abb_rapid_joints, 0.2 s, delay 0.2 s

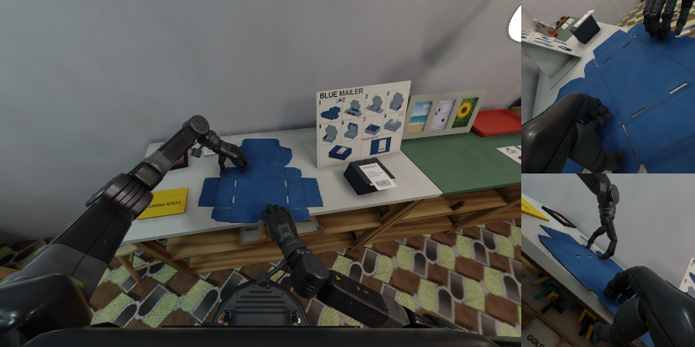R joints 3 32 -59 129 -37 -55 59, 336 -29 822, 50 18 -85, 79 30 53, 46, tips 15 16 124, 21 77 126, 4 77 125, -12 77 122, -28 79 109. L joints 63 20 -54 52 89 -79 -70, 562 116 838, -4 -1 -100, -1 100 -1, 52, tips 15 -13 125, 21 -80 126, 4 -79 125, -12 -81 122, -28 -83 109. Torso joints 298. Base. Head 0 48. Camera 85 0 1385, 64 0 -77, 0 -100 0
T_ROB_R: MoveAbsJ [3.3,32.0,-59.0,129.4,-37.2,-55.3,58.5], vmax, fine, tool0;
T_ROB_R: g_MoveTo 45.5;
T_ROB_R: Set_thumb [14.5,16.5,124.1];
T_ROB_R: Set_index [21.3,76.8,125.6];
T_ROB_R: Set_middle [4.1,77.2,125.1];
T_ROB_R: Set_ring [-12.4,77.2,121.7];
T_ROB_R: Set_little [-27.5,79.1,109.2];
T_ROB_L: MoveAbsJ [63.0,20.4,-53.6,52.0,89.3,-79.2,-69.5], vmax, fine, tool0;
T_ROB_L: g_MoveTo 51.8;
T_ROB_L: Set_thumb [14.8,-12.9,124.8];
T_ROB_L: Set_index [21.3,-80.2,125.6];
T_ROB_L: Set_middle [3.8,-79.3,125.1];
T_ROB_L: Set_ring [-12.5,-80.5,121.7];
T_ROB_L: Set_little [-27.6,-82.6,109.3];
Set_torso [298.5];
Set_base [0.0,0.0,0.0];
Set_head [0.1,48.1];

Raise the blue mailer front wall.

T_ROB_R: MoveAbsJ [7.0,30.7,-58.8,127.2,-34.2,-56.0,58.1], vmax, fine, tool0;
T_ROB_R: g_MoveTo 45.9;
T_ROB_R: Set_thumb [14.6,16.3,124.1];
T_ROB_R: Set_index [20.9,77.3,124.8];
T_ROB_R: Set_ring [-12.4,77.0,121.8];
T_ROB_R: Set_little [-27.5,79.2,109.2];
T_ROB_L: MoveAbsJ [62.4,20.2,-53.7,51.2,89.2,-78.8,-70.0], vmax, fine, tool0;
T_ROB_L: g_MoveTo 52.4;
T_ROB_L: Set_thumb [15.8,-14.9,123.8];
T_ROB_L: Set_middle [3.8,-84.3,126.1];
T_ROB_L: Set_ring [-12.4,-81.2,121.7];
T_ROB_L: Set_little [-27.5,-83.2,109.2];
Set_torso [297.5];
Set_head [0.2,48.0];
